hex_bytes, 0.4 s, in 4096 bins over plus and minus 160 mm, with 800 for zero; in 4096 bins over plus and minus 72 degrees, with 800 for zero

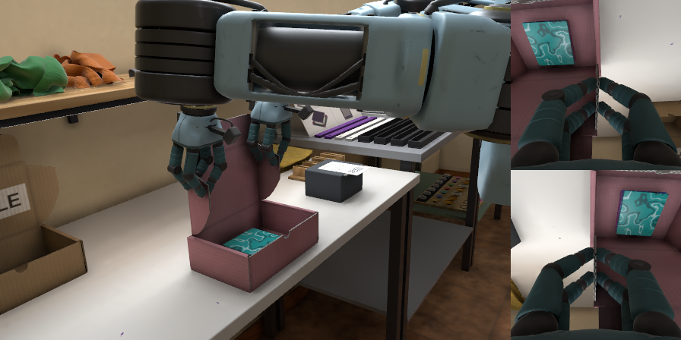R 14 253 907, -11 99 8, -58 0 -82, 0, tips 19 -8 131, 19 6 130, -19 6 130, -19 -8 131. L -115 253 747, -11 99 9, -67 0 -74, 0, tips 19 9 131, 19 -5 130, -19 -6 130, -19 8 131. Base. Camera 428, -2 30 96, 100 5 0

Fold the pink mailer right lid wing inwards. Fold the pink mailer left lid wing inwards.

99D7FA88C7F260782EFFF8008008008008008008008228178008108049A18018898096137D1FFE8008008008008008008007F780E800800800800800800
